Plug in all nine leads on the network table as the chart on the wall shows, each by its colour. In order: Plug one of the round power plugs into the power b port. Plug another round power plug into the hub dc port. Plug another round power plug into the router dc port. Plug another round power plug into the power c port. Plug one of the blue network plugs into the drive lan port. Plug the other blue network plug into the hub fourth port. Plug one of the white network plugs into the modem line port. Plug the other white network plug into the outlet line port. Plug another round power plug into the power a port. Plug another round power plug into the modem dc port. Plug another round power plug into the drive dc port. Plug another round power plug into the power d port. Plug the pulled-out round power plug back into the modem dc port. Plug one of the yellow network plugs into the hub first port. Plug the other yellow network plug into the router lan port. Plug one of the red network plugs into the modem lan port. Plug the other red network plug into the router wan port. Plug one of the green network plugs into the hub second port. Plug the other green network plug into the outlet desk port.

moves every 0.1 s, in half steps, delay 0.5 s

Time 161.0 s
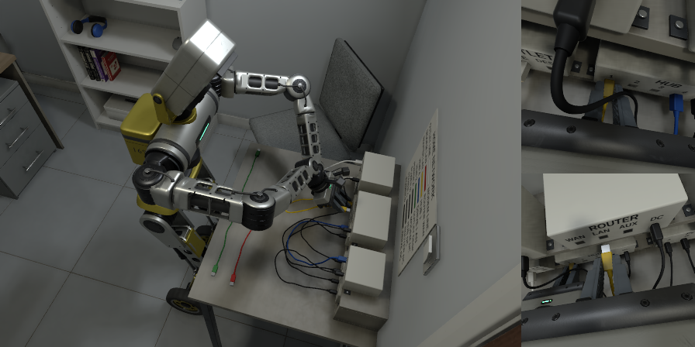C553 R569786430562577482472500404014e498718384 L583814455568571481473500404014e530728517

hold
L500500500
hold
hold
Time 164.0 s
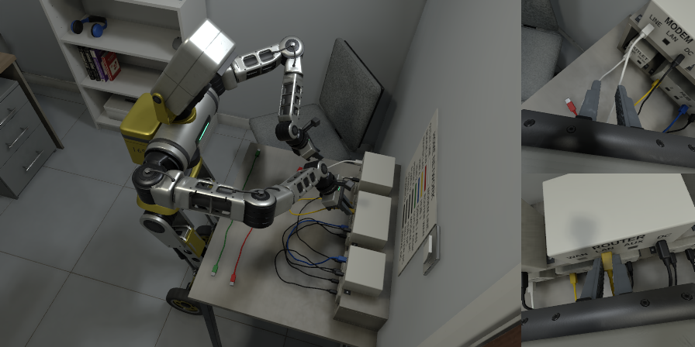C553 R576786428562577482472500404014e498719387 L554780486561576520531500405023e525707540

L505504499
L508506498
hold
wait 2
R515500495
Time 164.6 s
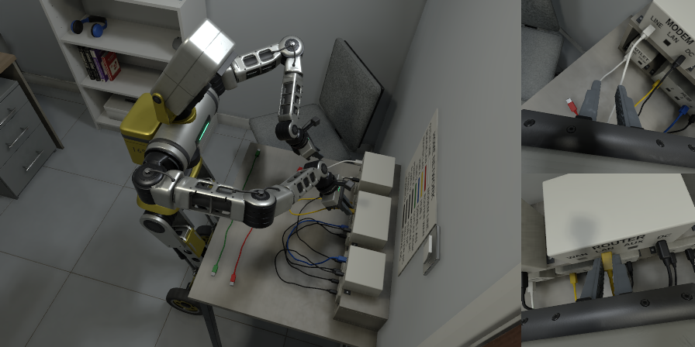C553 R576786428562577482472500404014e498719387 L554780486561576520531500405023e525707540

R509500496499500497500
R501500498
R496500500500500500500
hold
L500500500500498500500
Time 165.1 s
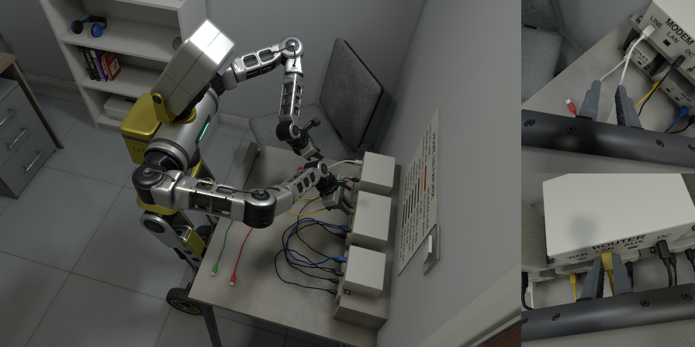C553 R576786428562577482472500404014e498719387 L555780486561576520531500405023e525708540

hold
hold
R500500500500500500500
hold
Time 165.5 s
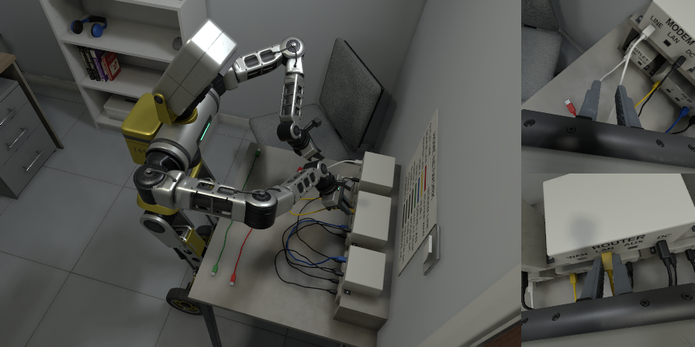C553 R576786428562577483473500404014e498719386 L555781486561577520531500405023e525708540

hold
hold
R498500499500500500510
R498500499500500500509
hold
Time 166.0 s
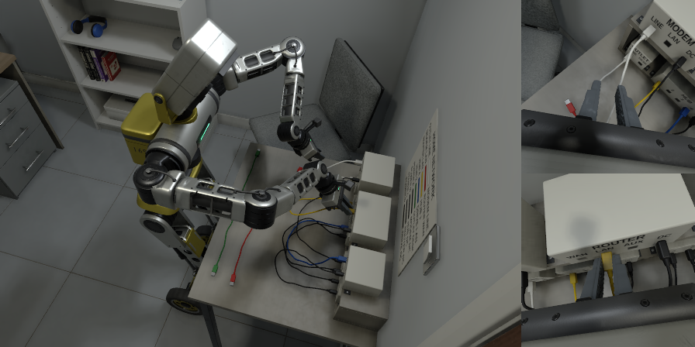C553 R576786428562576483473500404014e498719386 L555781486561577521532500405023e525708540

hold
L499500502500500500504
R489494503 L496500502500498500500
R474490505 L495502504500492500500
R455482508 L491506507500484500500
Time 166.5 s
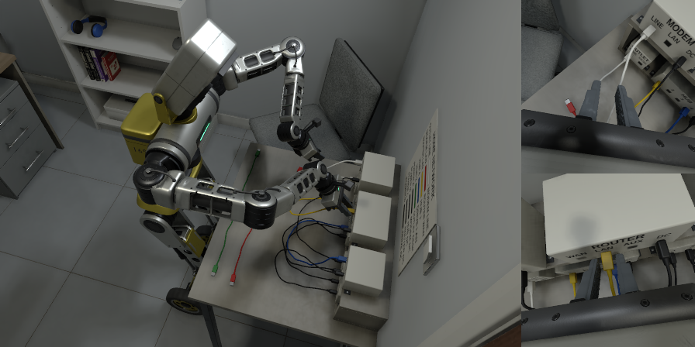C553 R576787428562576483473500404023e498719386 L555781486561577521532500405023e525708540

R438478507 L487510511500478500500
R423474500 L482510515500474500500
R409474492499504502504 L478512517500470500500
R408486478499514502500 L475514518500466500500
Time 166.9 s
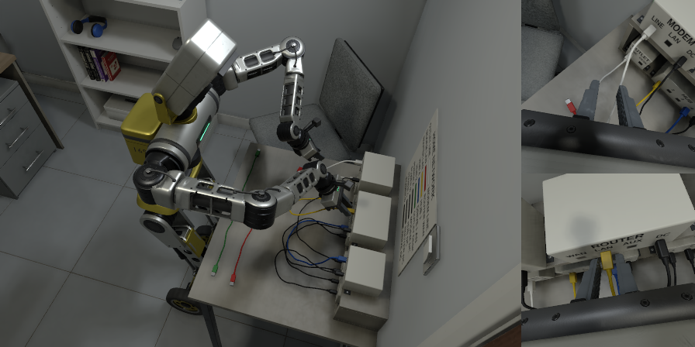C553 R574786429562576483473500404023e498718385 L555781487561577521533500406027e525708540

R414502465500526500500 L477514519500464500500
R423514458500534500500 L477516519500466500500
R433520457499536502500 L475520518500466500500
R438522456499536502500 L475532518500466500500
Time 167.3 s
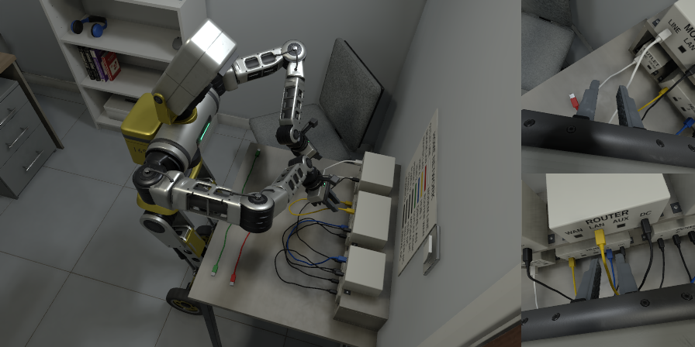C553 R559781429562576483473500404023e495712378 L551783489556577532549500413027e527710536

R438522456500538500500 L479544515500470500500
R437524457500538500500 L481558512500474500500
R437524457499536502500 L483568509500478500500
R437522457499536502500 L488570509500484500500
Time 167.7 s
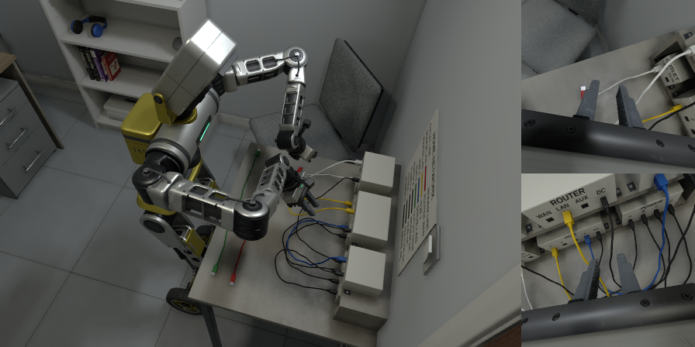C553 R541781422558576471454500411027e493712373 L546786493546577545570500429027e528715533

R436522459500536500500 L491564507500488500500
R438520460500536500500e495508490 L493550503499492502500
R436522459500536500500e495500492 L496534500499496502500
R438520460500536500500e493504489 L497518501500498500500
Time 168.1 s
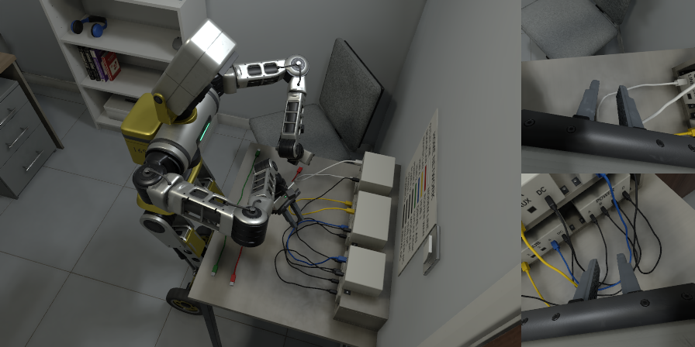C553 R527786412547576456432500427027e492716370 L541797496535577554584500447027e529723530

R436522459499536502500e493504489
R436522459500536500500e490502485
R437522462500536500500 L500500500
R437526465500536500500
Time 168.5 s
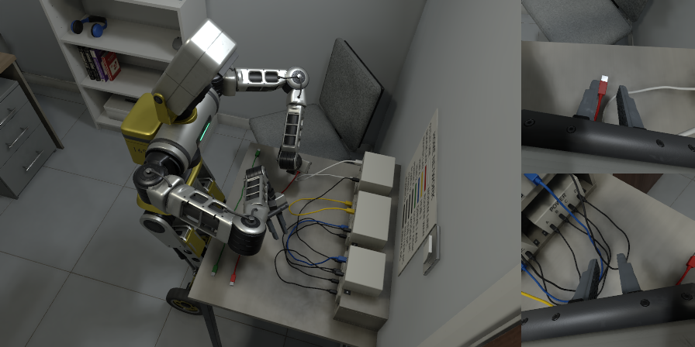C553 R513790403533577445414500448027e490719368 L540810497529577557589500454027e528730527

R441532467500536500500
R445534471500532500500
R451536477500528500500
R455538482502526501500
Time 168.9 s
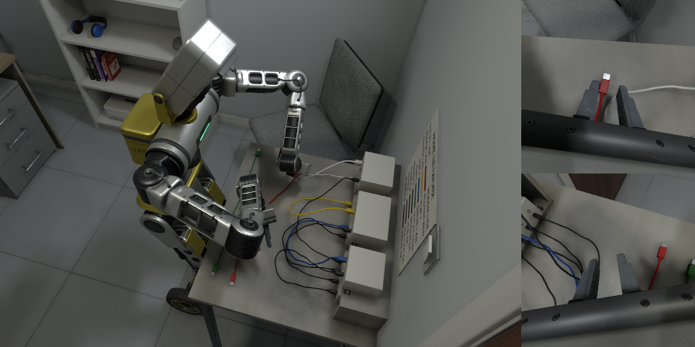C553 R499795394517576438404500473027e488721364 L539811497529577557589500454027e528731527

R461538483501524503500
R469532489500520500500
R479522492500514500500
R489512496
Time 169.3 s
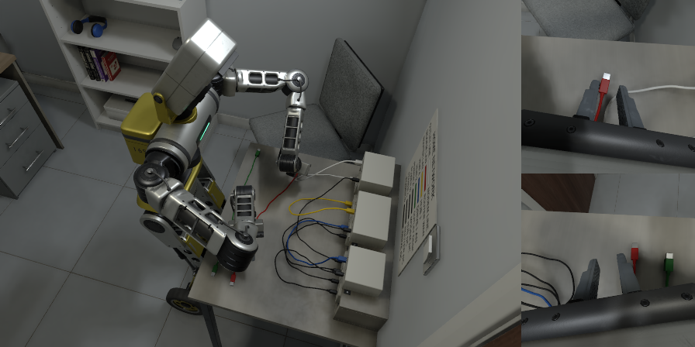C553 R486802387501576435400500499027e483728359 L539811497529577557589500454027e528731527

R496504500500502500500
hold
R502500501
hold
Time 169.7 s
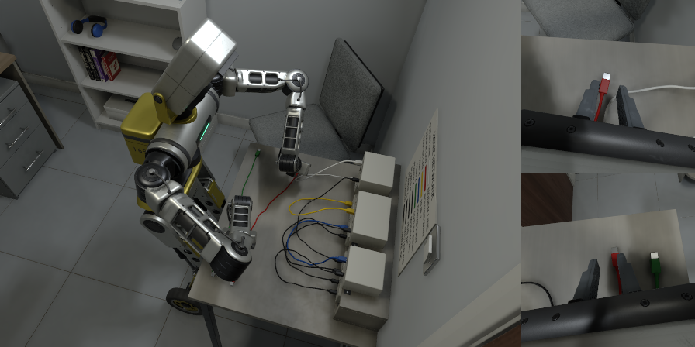C553 R479810384490577436401500515027e480733356 L539811497529577557589500454027e528731527

hold
hold
L497498501
L496498502
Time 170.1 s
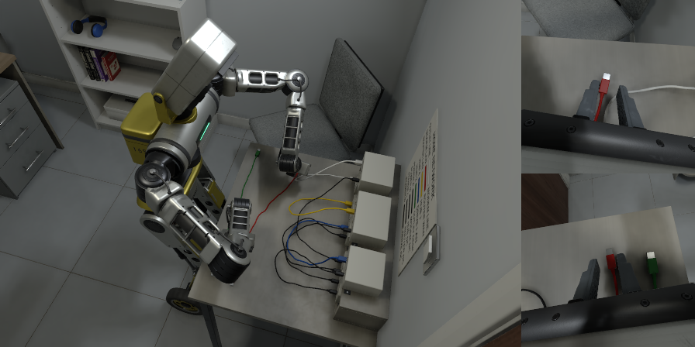C553 R478811384489576437402500517027e480733356 L539811497529577557589500454027e528731527

hold
L500500500
hold
R498502499 L500502500
R499510497 L501510503
R499520495500502500500 L503518507500502500500
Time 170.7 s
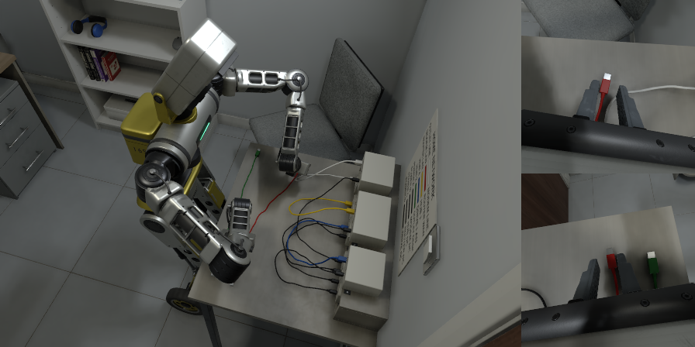C553 R478811384489576437402500517027e480733356 L539811498529577557589500454027e528731527

R498528492 L505528510500504500500
R496534491500502500500 L506534513500504500500
R497532493 L504532509500504500500
R499526497501502498500 L501526505
R500520500 L500520500
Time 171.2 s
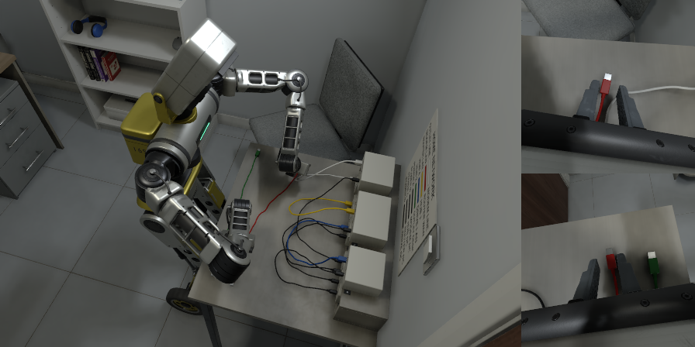C553 R478813383488576437402500518027e480734356 L539813498530577557589500454027e528732527

R500516500500500500500 L500516500
L500510500
R500502500
hold
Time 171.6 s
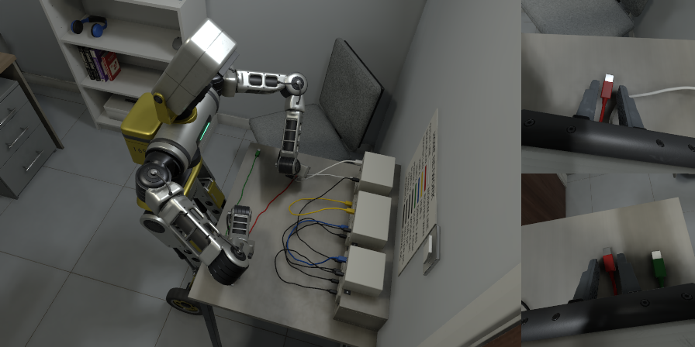C553 R477820382488577437402500519027e479738357 L540820500531577556587500452027e527735527

R500502500500500500473 L500504500500500500473
hold
hold
hold
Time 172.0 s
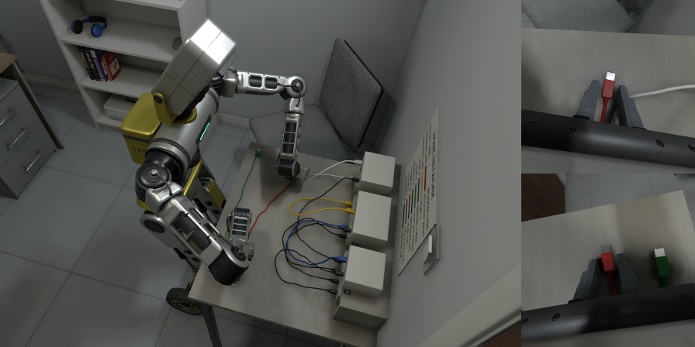C553 R477822382488576437402500519027e479739357 L540821500531576556587500452027e527736527

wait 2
R508488502500496500500 L497490498499504502500
R514472504500492500500 L491474495499506502500
R521450508500488500500 L487452494500510500500
R525436513500482500500 L482436491500514500500
R538430523500476500500 L483422490500522500500
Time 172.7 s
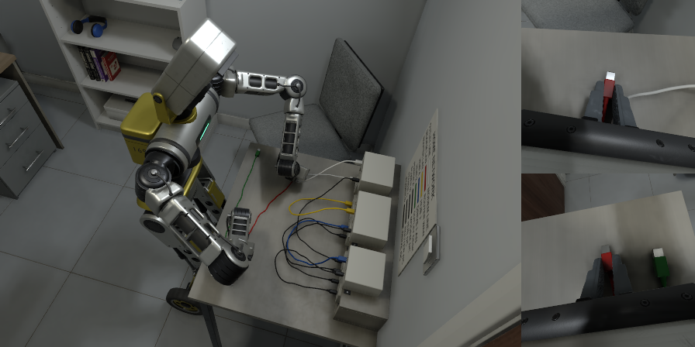C553 R477822382487576437402500519014e479739357 L540821500532576557587500452014e527736527

R549434534500470500500 L486420489500528500500
R556448543500466500500 L499436490501532498500
R557466548498464499500 L511456493501534498500
R558474551498464499500 L520472494502534501500
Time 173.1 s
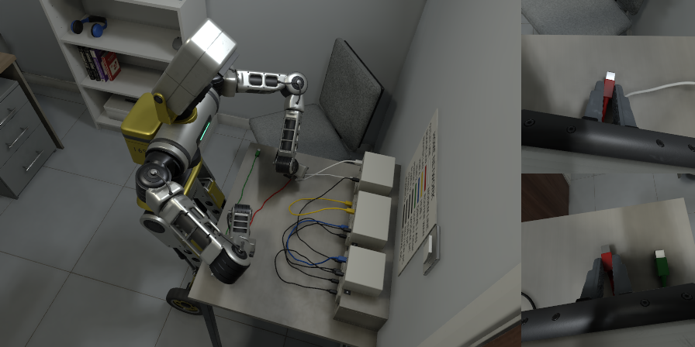C553 R480814383492577436401500512014e481733357 L538814499535577554584500446014e528731529

R559476554500464500500 L522478495502534501500e495464520
R559478554500464500500 L522478495500536500500
R559478554500464500500 L520478494500536500500
R559478554500464500500 L520478494500534500500
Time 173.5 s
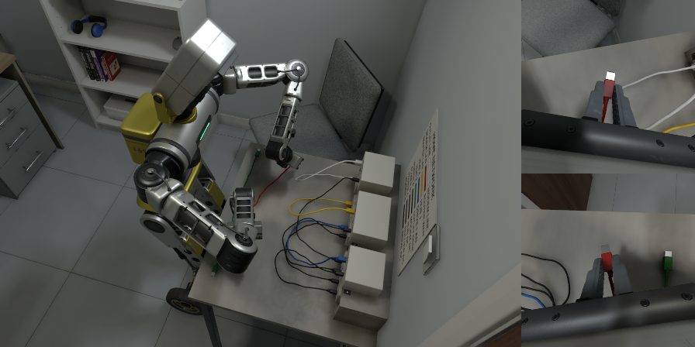C553 R491801391507577436401500488014e487725363 L536799497546576545570499429014e528721534

R558478556500464500500 L521478492498534499500e480488544
R558478556501464498500 L519478492500536500500e475498553
R556478557501464498500 L520478494500536500500e472502551
R558476556500464500500 L529480487499536497500e473502549
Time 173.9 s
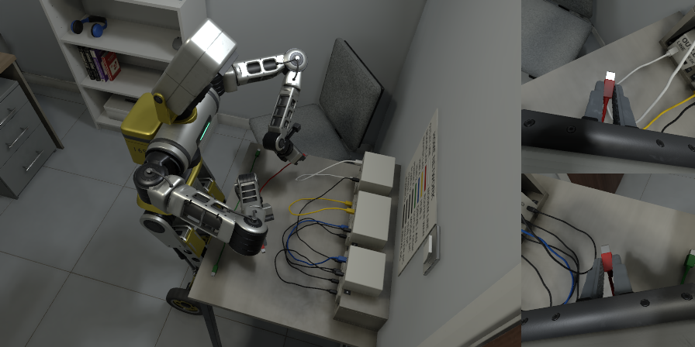C553 R504796403525576440408500462014e493721373 L541793496556576532549500413014e526714539

R559478554500464500500 L535482481499536497500e476496539
R566482554500464500500 L548488471500534500500e487492522
R574484552500464500500 L561492460500534500500e495500509
R585488549502464501500 L574494451500534500500e504504493
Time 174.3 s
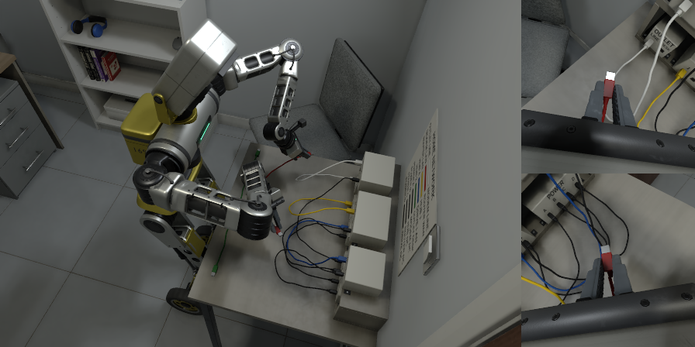C553 R517791415540576449421500438014e496715380 L545789494563576515524500403014e521712549

R593492544502466501500 L579498447500532500500e512504479
R596494539501468498500 L573500453500524500500e518498471
R594496533501470498500 L561502464500516500500
R583500525500478500500 L554504472500510500500
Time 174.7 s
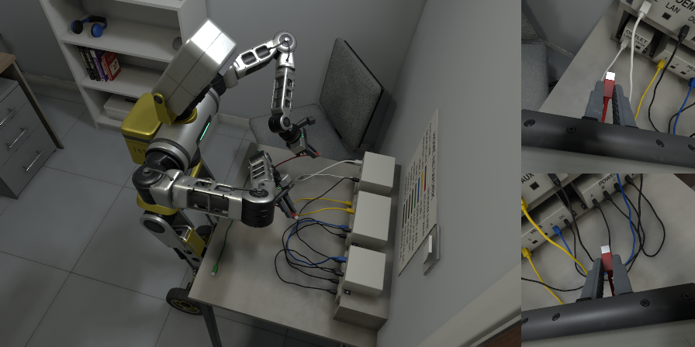C553 R531786428552576462441500419014e498711385 L554785489565576498497500400014e518712554

R571504515500486500500 L548506478
R562506505500492500500 L538504483
R555506498500496500500 L528504489
R542506497 L515502495
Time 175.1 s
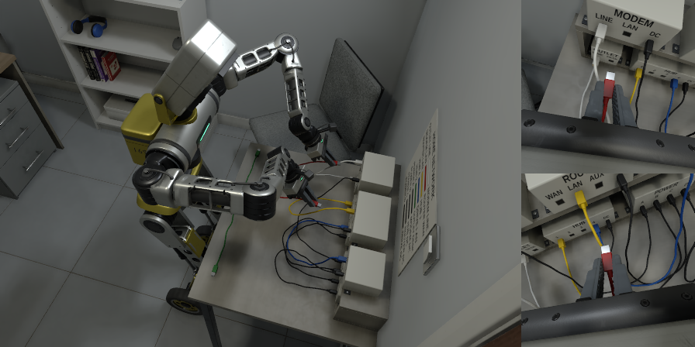C553 R551785437560576476463500407014e499711389 L571785478563576485477500403014e521711549

R529506499
R517502499
hold
hold
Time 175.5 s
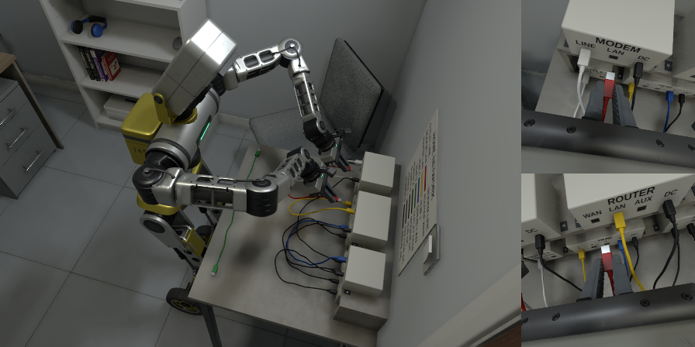C553 R567785439562576482472499404014e500714393 L580786474563576483474500404014e524712544

hold
L507500500
L514502499
L514502499
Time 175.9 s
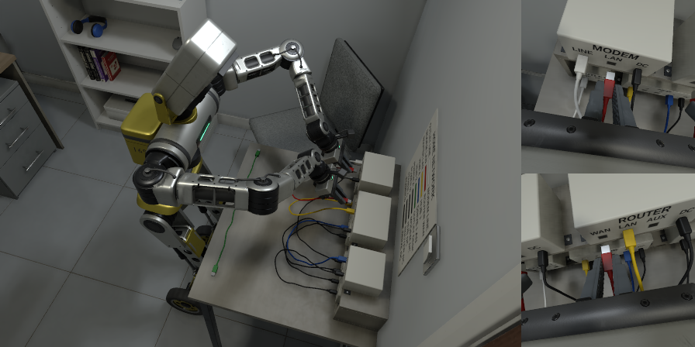C553 R572786439562576482473500404014e500716395 L582786474563576483474500404014e524712543

L513500498
L512498496
L512500496
L511500497
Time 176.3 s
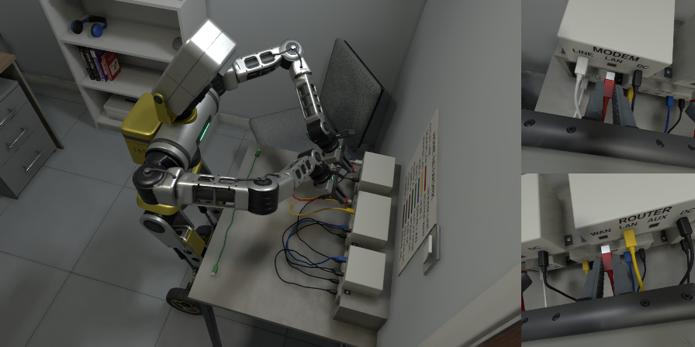C553 R572786439562576482473500404014e500716395 L583786473563576483474500404014e524712543

L511500497
L514500497498500499500
L516500496499502497500
L516500496
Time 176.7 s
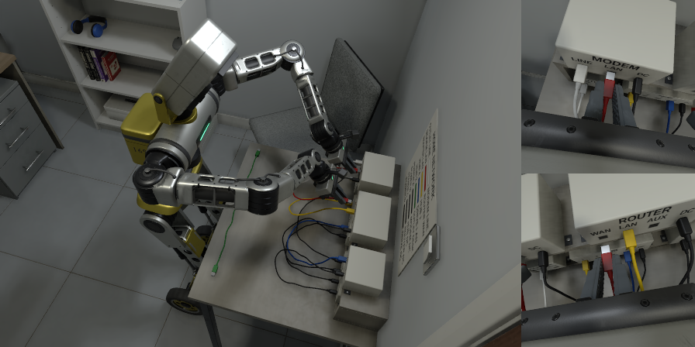C553 R572786439562576482473500404014e500716395 L586786473563576483474500404014e525712541

L519500495499500497500
L522500495
L522500495
L522500495
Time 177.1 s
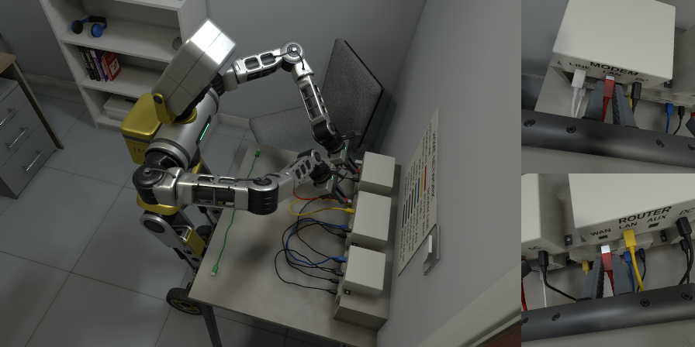C553 R572786439562576482473500404014e500716395 L587786472563576483473500404014e525713540

hold
hold
L515500498
L508500498499500497500
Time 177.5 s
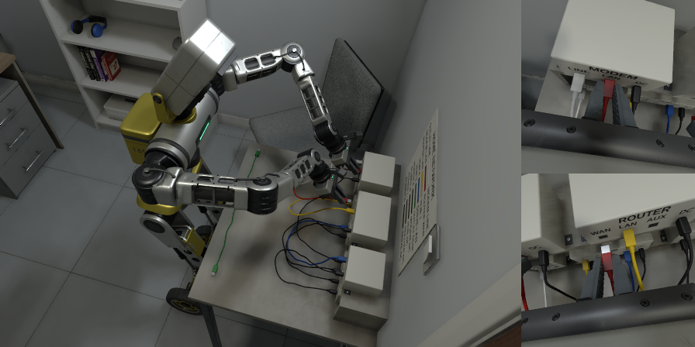C553 R572786439562576482473500404014e500716395 L588786472562576483473500404014e526713539

L503500499
L497500501500500500500
L496500502
hold
hold
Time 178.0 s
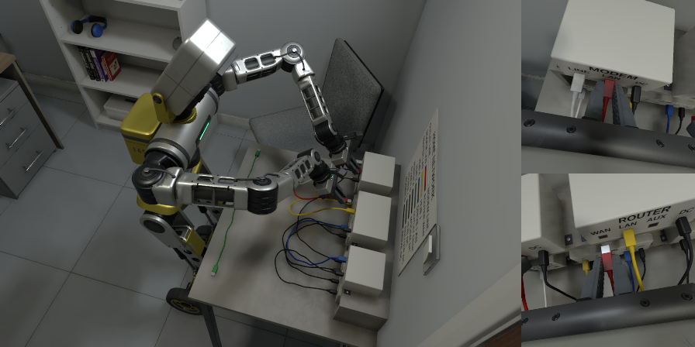C553 R572786439562576482473500404014e500716395 L588786472562576483473500404014e526713540

L500500500
hold
hold
hold
L499500502500500500510
